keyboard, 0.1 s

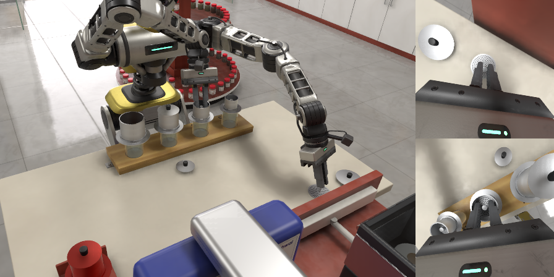R 4 604 1030, 10 93 -36, -96 0 -27, 17. L 360 696 781, 27 93 -26, -70 0 -71, 11. Base. Camera 737, 2 58 81, 100 -4 0

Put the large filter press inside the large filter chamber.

R> r4 z8 L> a1 r5 x10
